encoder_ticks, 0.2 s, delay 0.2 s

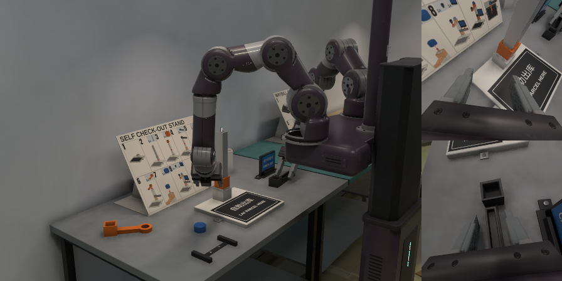R joints 29 50 70 38 -138 -60 -159, 369 -214 28, -8 70 -70, 99 11 -1, 48. L joints 36 33 54 90 87 49 3, 398 224 123, 43 -61 -66, -82 -58 0, 67. Torso joints 811. Base. Camera -547 1308 676, 63 -73 -27, -76 -65 -1
2381,2621,2850,2475,476,1367,235,48,2452,2423,2665,3072,3042,2600,2087,67,811,0,0,2048

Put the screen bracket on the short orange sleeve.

2374,2628,2854,2472,486,1377,229,48,2452,2423,2665,3072,3042,2600,2087,67,811,0,0,2048
